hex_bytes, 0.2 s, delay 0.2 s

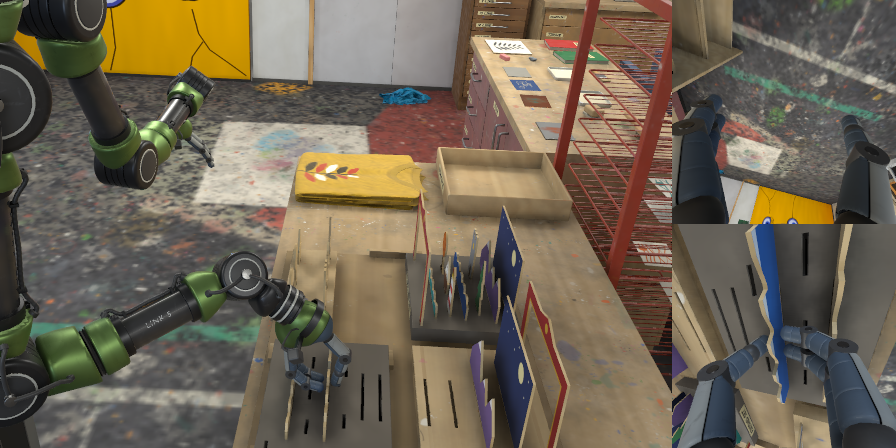R 6 775 875, 28 96 -1, -96 28 4, 11, tips 0 -22 146, 12 5 142, -12 6 144. L -375 755 1666, 7 97 24, -97 11 -20, 126, tips 0 75 145, 12 -74 147, -12 -74 147. Camera 845, 2 48 88, 100 -4 0

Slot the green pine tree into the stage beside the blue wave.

800800800800800800D908008008008008018138007F07FC800800800800800800000800800800800800800800800800
